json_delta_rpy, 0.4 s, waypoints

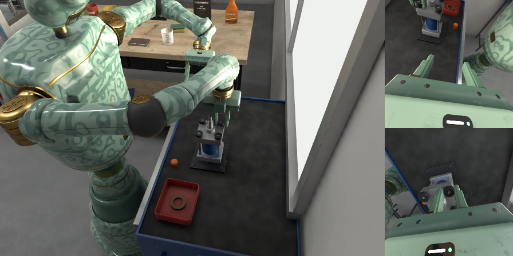R 487 35 141, 0 0 -100, 100 -1 0, 25. L 363 226 152, -1 -77 -64, -100 0 1, 70. Base. Camera 575 -636 795, -19 68 -71, 97 22 -5

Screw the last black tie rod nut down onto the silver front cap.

{"right": {"position": {"x": -0.4, "y": 0.0, "z": 0.5}, "rotation": {"roll": 0.0, "pitch": 0.1, "yaw": -17.9}, "grip": 0.13}, "left": {"position": {"x": 0.1, "y": -0.3, "z": 0.0}}, "base": {"forward": 0.1, "left": 0.1, "turn_left": 0.0}}
